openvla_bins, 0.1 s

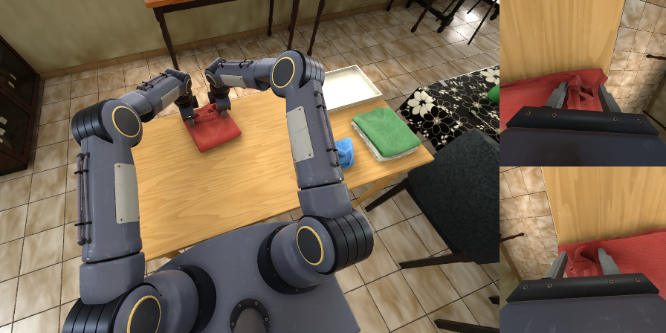R -116 -239 913, -9 24 97, 32 93 -21, 60. L -241 -200 892, -9 25 96, -32 -92 21, 61. Base. Camera 726, 0 -48 -88

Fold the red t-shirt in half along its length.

127 126 129 130 127 128 139 127 126 129 130 127 128 141 128 128 128
